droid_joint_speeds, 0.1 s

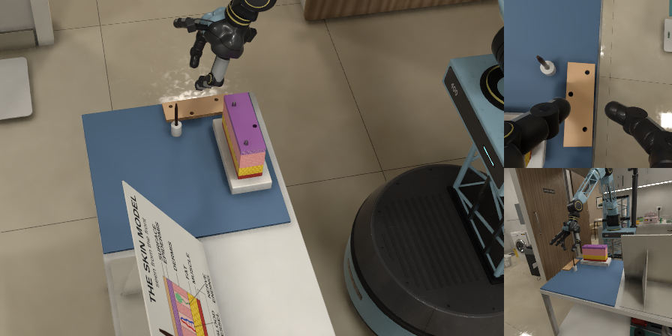R joints 2 24 -14 109 15 23 62, 769 -157 956, 41 -9 -91, 3 -99 11, 38, tips 0 -32 176, 30 124 157, 0 29 178, -30 124 157. Torso joints 408. Camera 1026 1064 2237, -19 -58 -79, -97 22 7

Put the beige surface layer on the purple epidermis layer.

[0.00, 0.00, 0.00, 0.00, 0.00, 0.00, 0.00, 0.75, 0.000, 0.000, 0.000, 0.000, 0.000, 0.000, 0.000, 0.000, 0.000, 0.000, 0.000, 0.000, 0.000]
